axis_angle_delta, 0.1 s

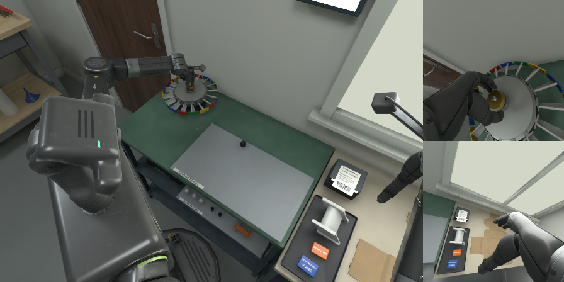R 501 -286 541, 0 0 -100, 100 0 0, 96, tips 15 -12 123, 21 106 124, 4 106 125, -13 107 122, -28 104 102. L 471 598 128, 0 -1 -100, -59 -80 0, 53, tips 15 -13 124, 24 -80 126, 7 -81 126, -10 -40 66, -21 -38 59. Base. Camera 101 -289 943, 29 52 -80, 87 -50 -1

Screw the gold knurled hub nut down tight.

right position: 0.0 0.0 0.0; rotation: 0.70 0.71 0.08 0.1
left position: 0.0 0.0 -0.1; rotation: 0.01 0.02 1.00 26.0; thumb: 0.0 0.0 0.0; index: 0.0 0.0 0.0; middle: 0.0 0.0 0.0; ring: 0.0 0.0 -0.1; little: 0.0 -0.1 0.1
base: 0.0 0.0 0.0
